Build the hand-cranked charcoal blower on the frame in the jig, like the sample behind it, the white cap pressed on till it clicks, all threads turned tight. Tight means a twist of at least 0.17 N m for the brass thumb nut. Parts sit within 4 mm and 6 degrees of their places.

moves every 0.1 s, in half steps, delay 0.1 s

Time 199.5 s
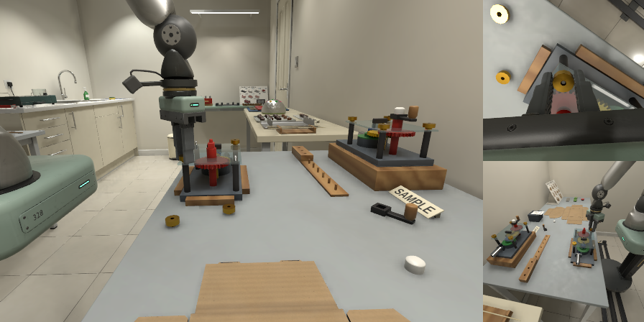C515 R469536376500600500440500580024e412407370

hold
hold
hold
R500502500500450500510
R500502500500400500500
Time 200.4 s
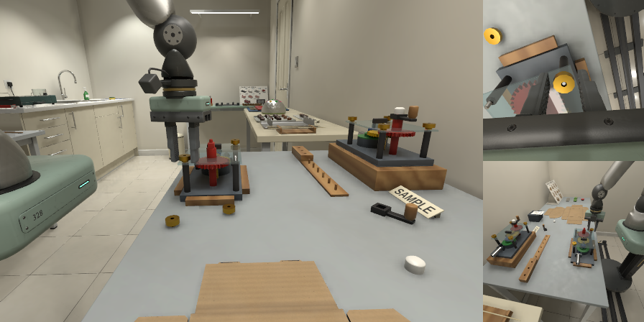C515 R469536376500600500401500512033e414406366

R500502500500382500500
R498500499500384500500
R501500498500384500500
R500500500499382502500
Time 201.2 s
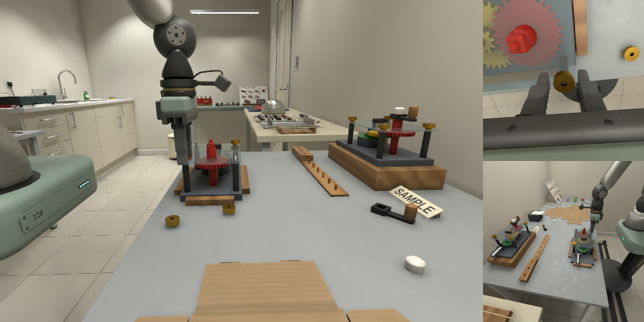C515 R469536376501600500511500401034e416406359

R497500498499382502500
R500502500500396500481
R502502501500466500500
R502500501500540500500e498500512
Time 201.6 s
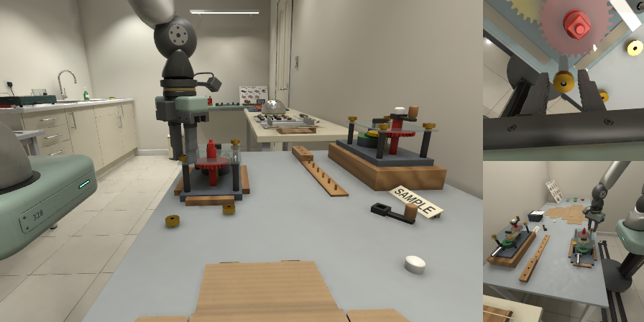C515 R469536376500600500582500443024e417406356

R500500500500572500500
R500500500500580500500
R500500500500580500500
R500500500500578500500
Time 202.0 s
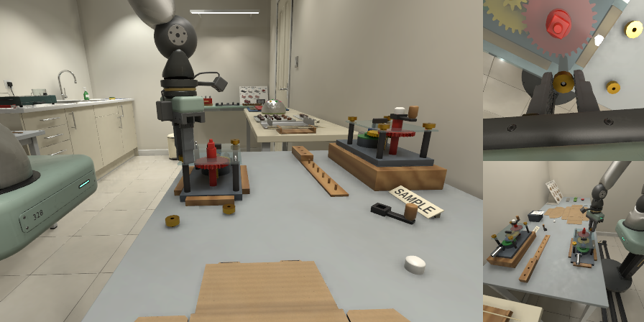C515 R469536376500600500551500414024e417406358

R500500500500578500500
R500500500500578500500
R500500500500578500500
R499500502500580500500
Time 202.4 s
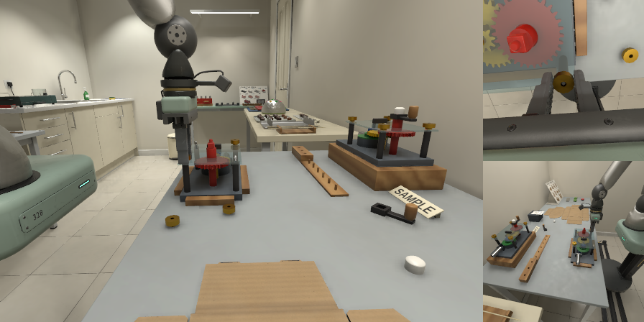C515 R469536376500600500495500400024e416406360

R499502502500578500500
R499502502500576500500
R502502501500578500500
R502500501500580500500
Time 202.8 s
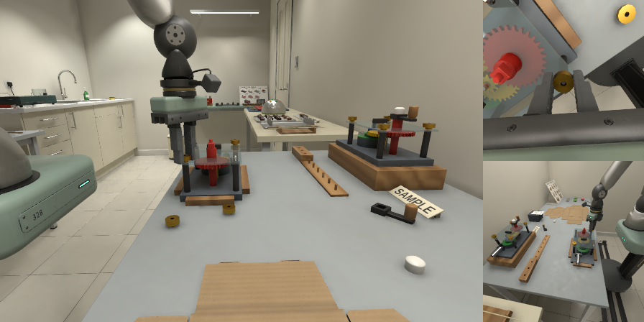C515 R469536376500600500440500420023e415406362

R502500501500578500500
R502500501500580500500
R502502501500580500500
R502502501500578500500
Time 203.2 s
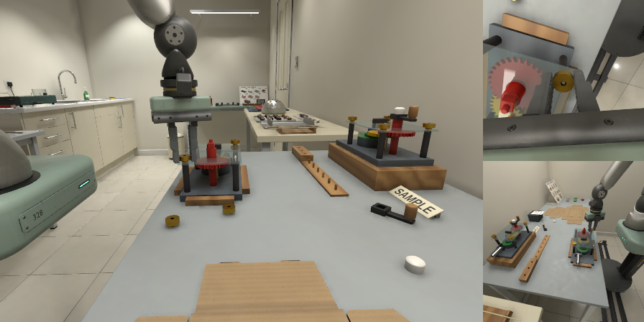C515 R469536376500600500405500468024e415406364

R502500501500578500500
R502500501500578500500
R500500500500578500500
R501502498500574500500e494504519
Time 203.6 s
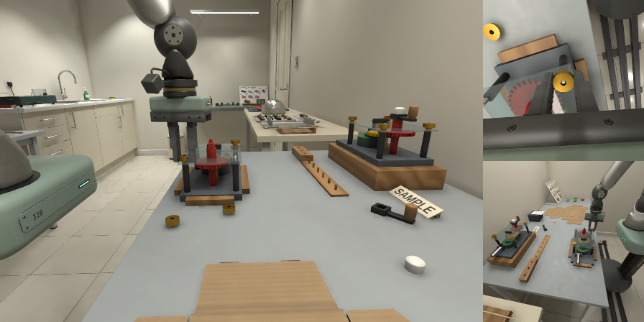C515 R469536376500600500403500526023e414406367

R501502498500546500500
hold
hold
R500500500500534500500
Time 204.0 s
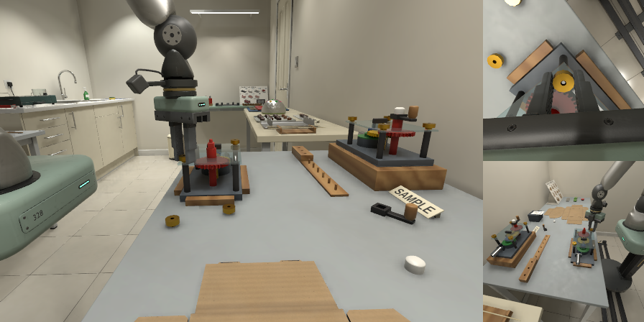C515 R469536376500600500418500557024e413407369

R500500500500562500500
R500502500500544500500
hold
hold
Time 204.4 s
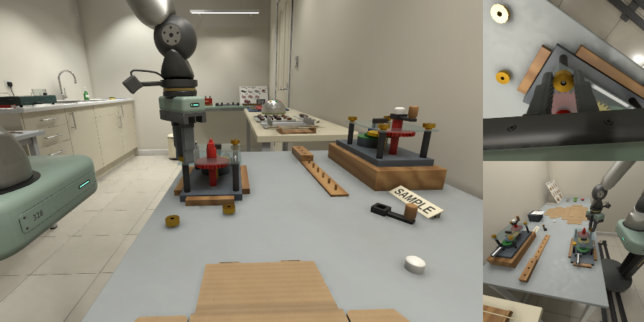C515 R469536376500600500438500579023e412407371

R500500500500500500510
hold
hold
hold
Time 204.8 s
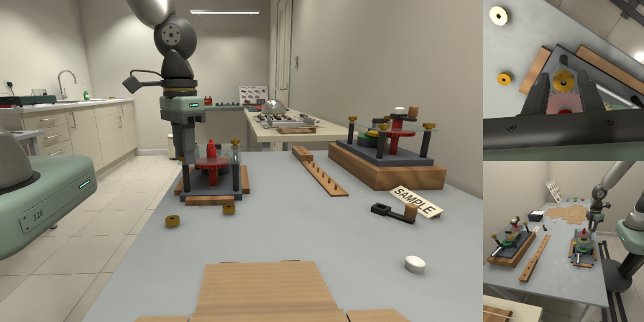C515 R469536376500600500439500580033e412407371

R500498500
R500482500
R501464498500494500507
R508454493500464500500
R516456488499432502500
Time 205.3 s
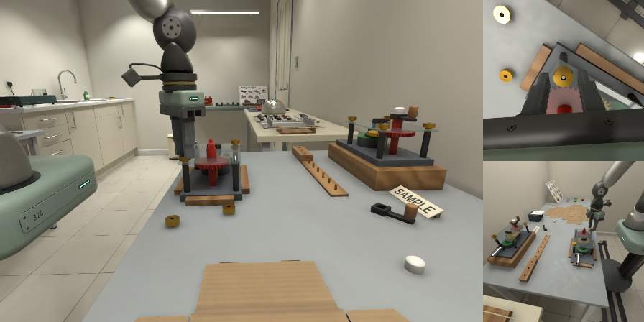C515 R469532376500600500438500578040e409406367

R519470486500412500500
R523488483500400500500
R526498482500394500500
R526502482500392500500
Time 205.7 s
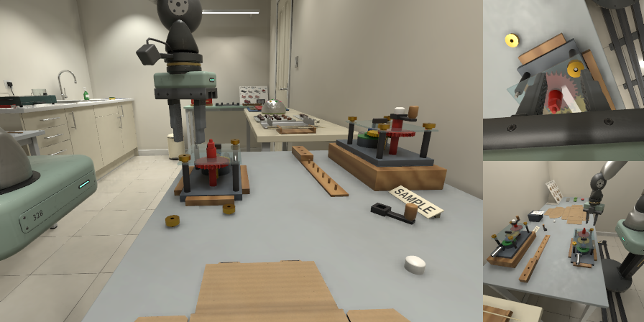C515 R473525373500600500403500526040e409404361

R522502480500394500500
R524504481500394500500
R524506481500392500500
R524506481500392500500
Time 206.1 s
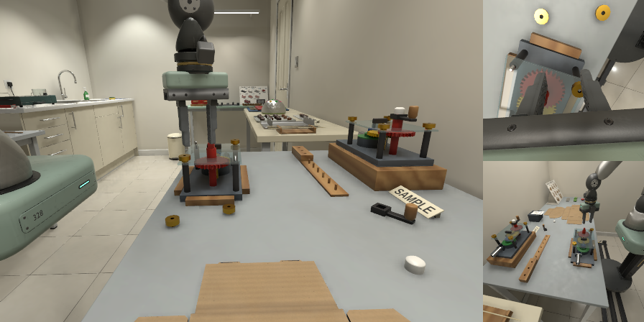C515 R479526369500600500415500447040e413405361

R524506481500394500500
R524508481500394500500
R526512482500394500500
R526516482500394500500
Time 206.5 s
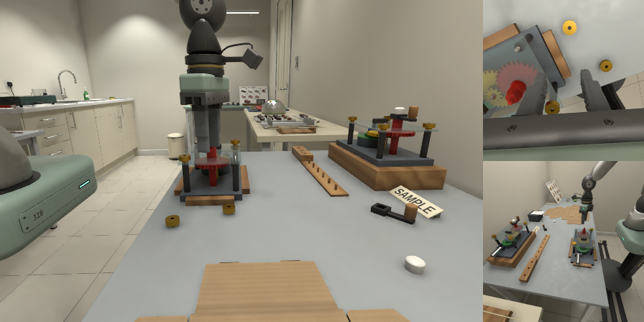C515 R484527365500600500481500402040e419406359

R524532481500394500500e539514499
R523552483500396500500
R519572486500410500500
R517578486501428498500
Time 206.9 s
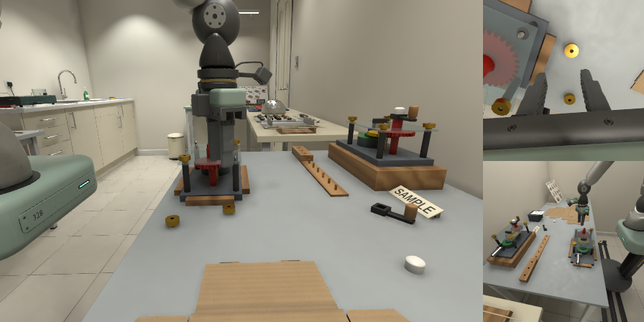C515 R490535361499600500558500418040e428410358

R509564491501452498500
R505542496500476500500
R500522500500492500500
hold
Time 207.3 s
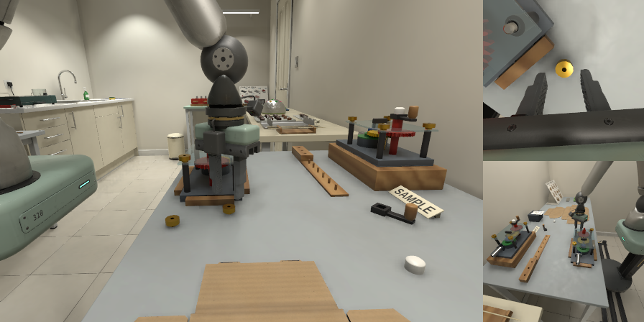C515 R492548359500600500584500446040e440416357

hold
hold
R501514498500502500500
R501528498500504500500
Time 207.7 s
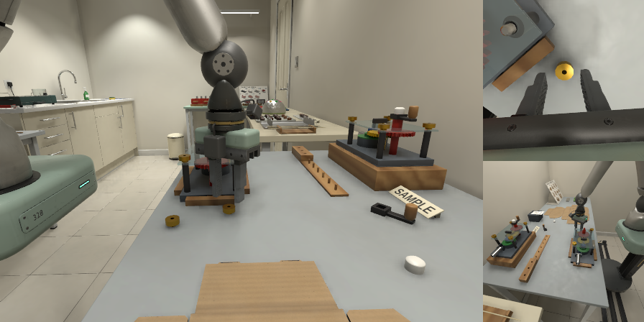C515 R492549359500600500585500447040e441416357

R501532498
R500526500
R500516500
hold
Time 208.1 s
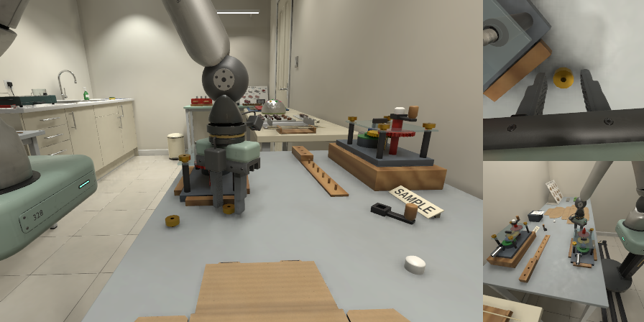C515 R492556359500600500584500445040e445420357

hold
R500500500500500500460
hold
hold
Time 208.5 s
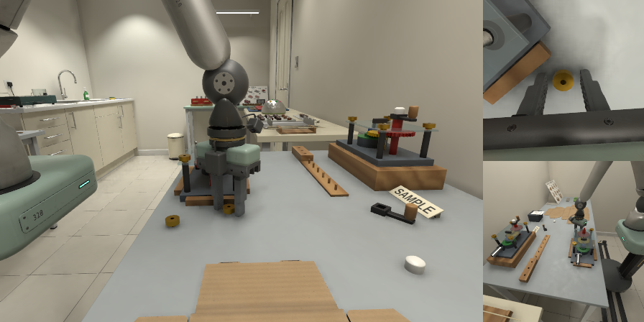C515 R492556359500600500584500445025e446420357

hold
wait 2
R500482500
R499460502500496500500
R501438510500472500500
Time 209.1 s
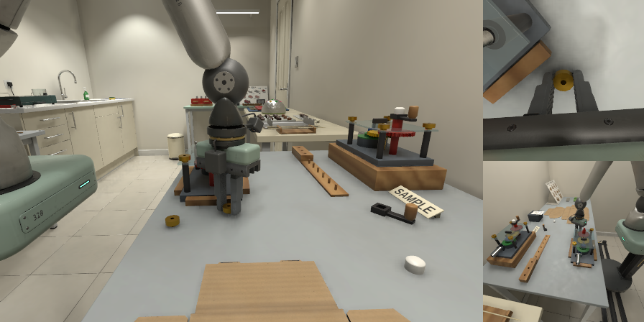C515 R492555359500600500584500445022e445419357

R504424518500442500500
R505422524500416500500
R507428529500400500500
R506440533500396500500e467484489
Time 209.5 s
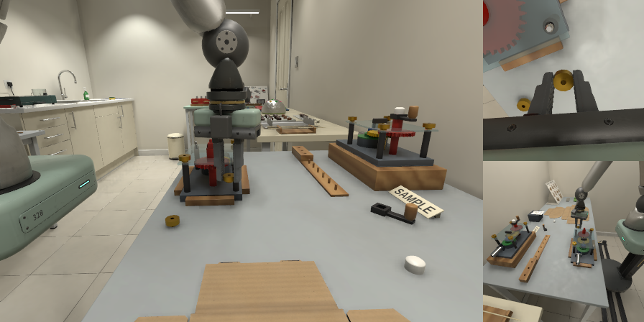C515 R493539362500600500599500483022e434412354

R506448533500396500500e476488494
R505464532500396500500
R506480531500394500500
R505496532500394500500
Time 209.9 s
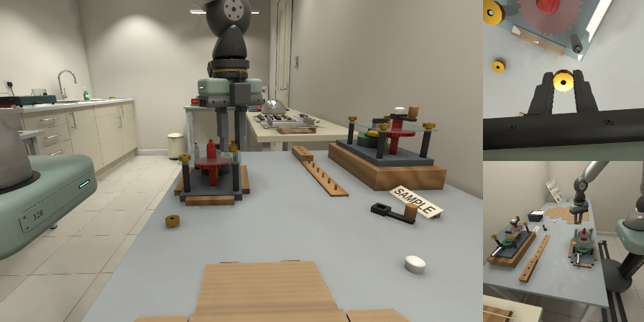C515 R494528369500600500581500559022e429409351

R506506531500400500500
R505516524502422501500
R503520515502450501500
R502514508500474500500
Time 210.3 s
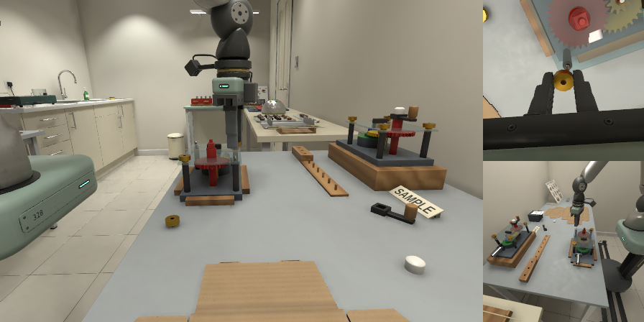C515 R495529376500600500521500598022e432411350

R501506503
hold
hold
R500504500
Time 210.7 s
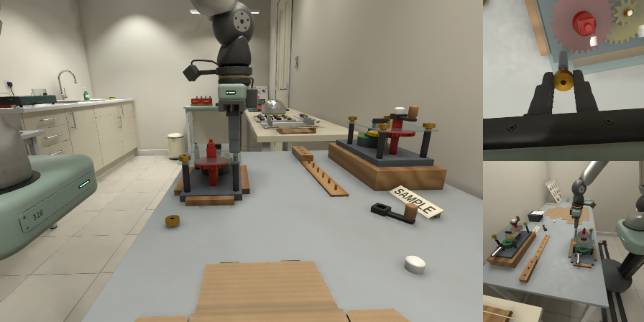C515 R496531377500600500509500600022e434412349

R500510500
R500514500
R498514499
R498512499
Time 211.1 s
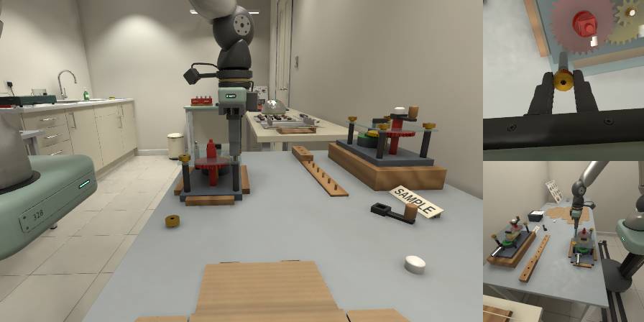C515 R496533377500600500510500600022e435412350

R500510500
R502506501
hold
hold
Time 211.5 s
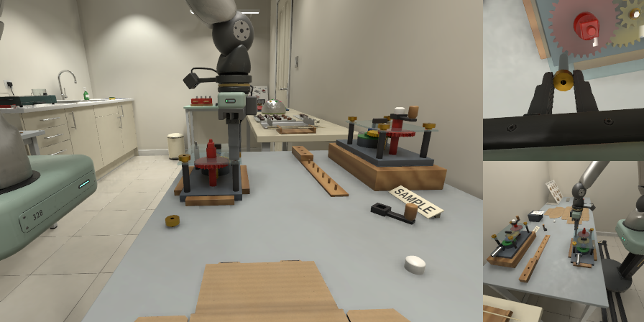C515 R495534377500600500510500600022e436413350

R502504501500548500504
R502504501500596500500
R502504501500612500500
R502504501500614500500
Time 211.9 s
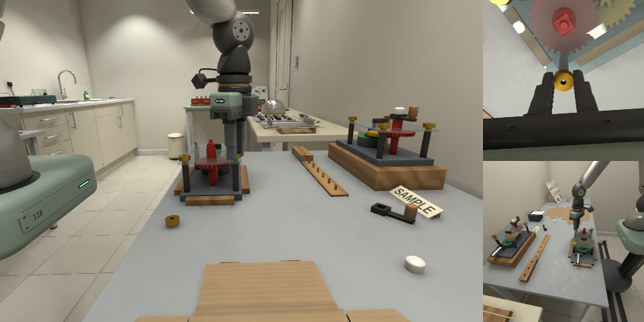C515 R495534377500600500553500585022e436413352

R502504501498616499500e492500535
R502504501498614499500
R502504501500614500500
R503504502500614500500
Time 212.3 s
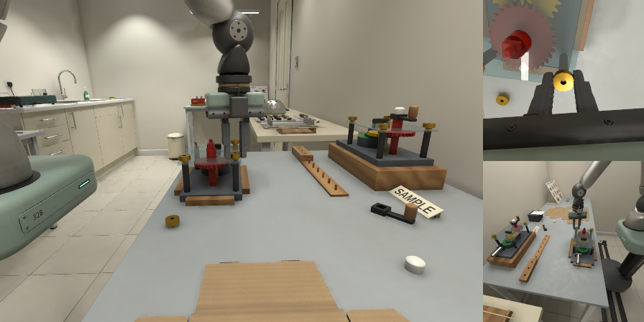C515 R495534377500600500599500515022e434412358

R504504500500614500500
R504504500500614500500
R504502500498616499500
R504502500498616499500
